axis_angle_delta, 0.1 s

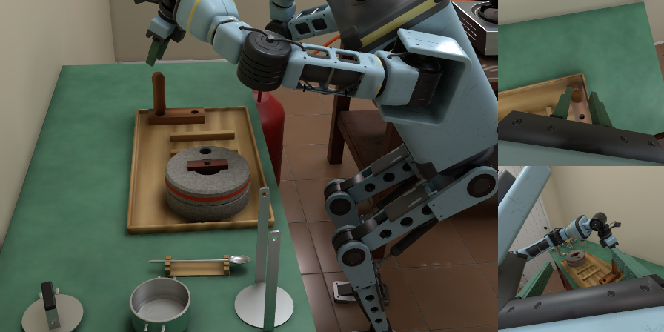R 376 -172 364, 43 90 -7, 90 -43 5, 110. L 664 28 185, 37 -15 -92, -35 -94 1, 32. Camera 473 1429 795, -3 -83 -55, -100 2 3

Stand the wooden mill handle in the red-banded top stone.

right position: 0.0 0.0 0.0
left position: 0.0 0.1 -0.7; rotation: -0.39 -0.19 0.90 0.1; gripper: 5.2
